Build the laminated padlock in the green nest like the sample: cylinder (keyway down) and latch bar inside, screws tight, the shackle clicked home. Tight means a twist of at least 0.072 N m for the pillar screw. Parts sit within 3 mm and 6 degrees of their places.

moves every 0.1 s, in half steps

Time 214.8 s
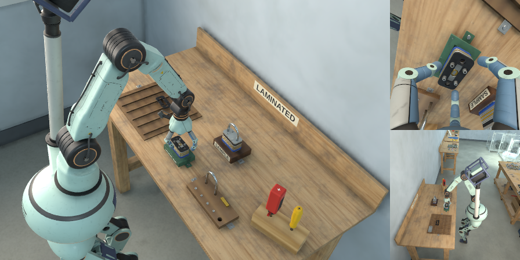C545 R500808542500600499585500553085t500463646i549528647m451528647e456676512

R496482509
R494466522
R487468545
R482482565
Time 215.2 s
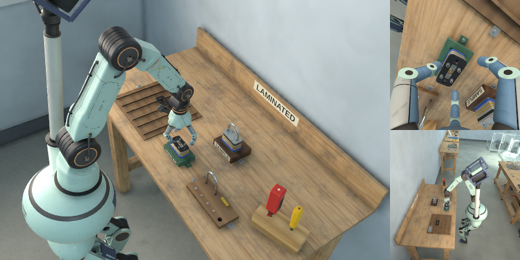C545 R499803547501600499585500553084t500463646i549528647m451528647e453675512

R476496583501500502500
R474506590
R471512595
R472514596
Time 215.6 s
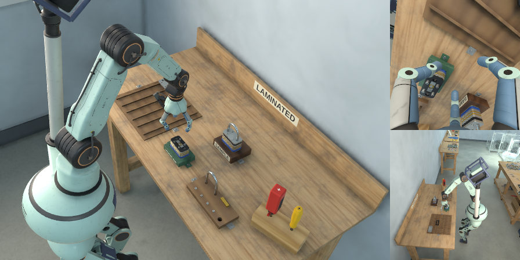C545 R494804566500600499585501553084t500463646i549528647m451528647e454678521

R474514596
R472514598
R472514596
R472514596
